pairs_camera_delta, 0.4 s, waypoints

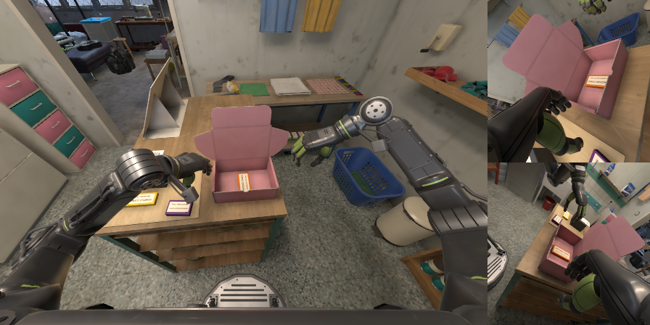R 208 1 542, -9 66 75, -99 -11 -2, 35, tips 15 21 124, 21 72 125, 4 72 125, -12 73 121, -27 75 109. L -144 57 522, -8 55 83, -54 68 -50, 61, tips 15 -9 124, 21 -85 125, 4 -85 126, -13 -85 121, -28 -87 109. Base. Head 0 48. Camera 563, 0 -67 -74

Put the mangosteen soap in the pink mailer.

R: position x=+0 y=+0 z=+0 grip=-1 thumb thumb_x=+0 thumb_y=+0 thumb_z=+0 index index_x=+0 index_y=+1 index_z=+0 middle middle_x=+0 middle_y=+0 middle_z=+0 ring ring_x=+0 ring_y=+0 ring_z=+0 little little_x=+0 little_y=+0 little_z=+0 | L: position x=-68 y=+32 z=-10 rotation rx=-5.6 ry=-12.4 rz=-21.9 grip=+1 thumb thumb_x=+0 thumb_y=+0 thumb_z=+0 index index_x=+0 index_y=+0 index_z=+0 middle middle_x=+0 middle_y=+0 middle_z=+0 ring ring_x=+0 ring_y=+0 ring_z=+0 | base forward=+0 left=+0 turn_left=+0.0
